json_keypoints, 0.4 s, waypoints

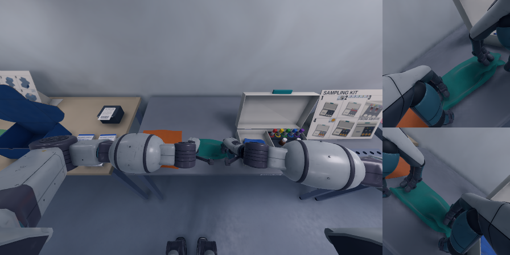R 467 -194 34, 0 0 -100, 99 15 0, 35, tips 21 31 153, 30 86 155, 6 85 154. L 468 -14 35, 0 0 -100, -99 13 0, 34, tips 21 -31 153, 30 -85 154, 6 -85 155. Base. Head 0 50. Camera 135 0 670, 64 0 -77, 0 -100 0
{"right": {"points": [467.3, -193.9, 154.3, 440.5, -197.9, 34.2, 494.3, -189.5, 34.3], "thumb": [21.3, 30.6, 153.1], "index": [29.8, 85.6, 154.9], "middle": [6.1, 85.3, 154.1]}, "left": {"points": [468.0, -13.3, 155.3, 441.4, -10.1, 35.3, 494.8, -17.1, 35.3], "thumb": [21.1, -30.8, 153.0], "index": [30.0, -85.0, 154.2], "middle": [5.7, -85.2, 154.6]}, "base": [0.0, 0.0, 0.000], "head": [0.000, 0.873]}

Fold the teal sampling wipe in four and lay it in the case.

{"right": {"points": [449.7, -194.0, 157.8, 422.6, -198.1, 37.8, 476.4, -189.7, 37.8], "thumb": [21.4, 30.4, 153.1], "index": [29.8, 85.8, 154.8], "middle": [6.0, 86.2, 154.3]}, "left": {"points": [450.7, -13.8, 158.8, 423.9, -10.6, 38.9, 477.2, -17.6, 38.8], "thumb": [20.9, -30.3, 153.1], "index": [30.1, -85.3, 154.1], "middle": [5.7, -85.8, 154.7]}, "base": [0.1, 0.1, 0.000], "head": [-0.002, 0.873]}
